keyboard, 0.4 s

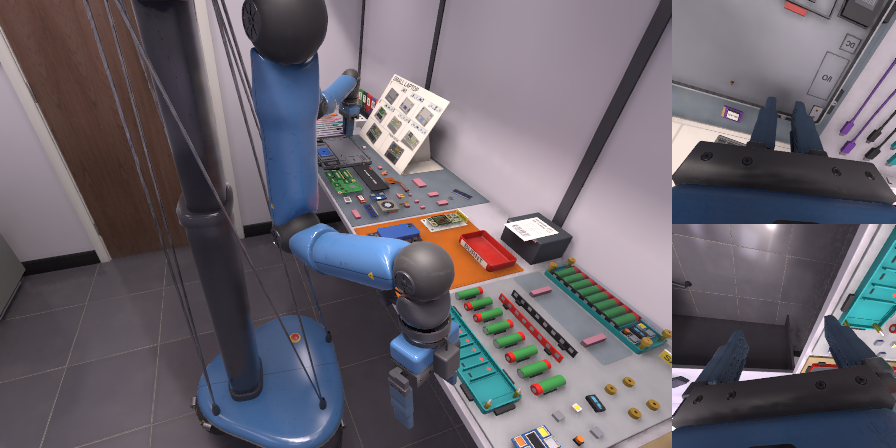R 155 513 270, 16 97 -20, 78 0 63, 94. L 69 552 1445, 0 100 1, -46 -1 89, 21. Base. Camera 602, 2 59 81, 100 -3 0

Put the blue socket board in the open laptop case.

L> d17 s91 q15 z36
